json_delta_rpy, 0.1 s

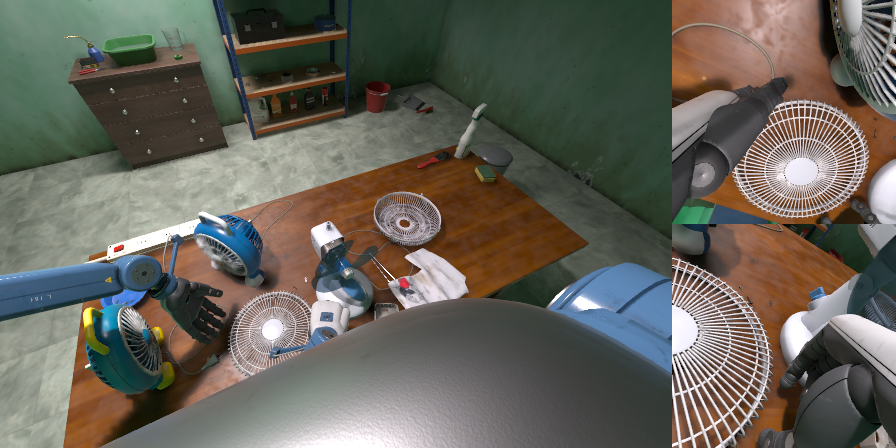R 411 -118 32, 0 0 -100, 88 -47 0, 35, tips 21 28 176, 21 105 178, 9 62 105, -14 57 93, -30 55 85. L 539 87 150, -42 -80 -42, -20 -37 91, 42, tips 79 -148 106, 38 -204 138, 6 -218 145, -25 -206 138, -56 -174 121. Camera 126 -30 916, 58 -27 -77, -42 -91 0

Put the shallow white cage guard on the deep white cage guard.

{"right": {"position": {"x": 0.3, "y": 0.0, "z": -1.8}}, "left": {"position": {"x": -0.2, "y": -0.2, "z": -1.9}}}
